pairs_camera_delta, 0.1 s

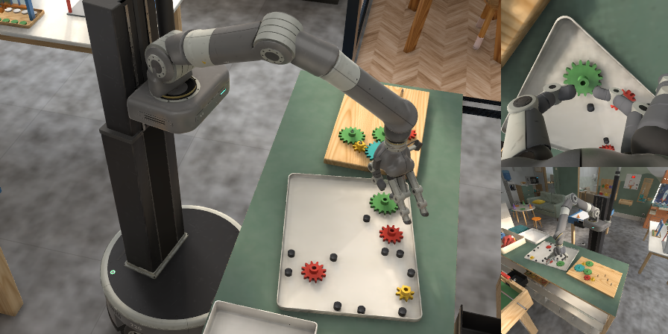R 397 76 1840, 2 76 65, 48 56 -67, 27, tips 0 -26 158, 30 124 157, 0 24 160, -30 124 158. Base. Camera 1350, 0 -74 -67

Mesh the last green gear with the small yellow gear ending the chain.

position x=-1 y=+2 z=+2 grip=-1 thumb thumb_x=+0 thumb_y=+0 thumb_z=-1 index index_x=+0 index_y=+0 index_z=+1 middle middle_x=+0 middle_y=+0 middle_z=+0 ring ring_x=+0 ring_y=+0 ring_z=+0 | base forward=+0 left=+0 turn_left=+0.0
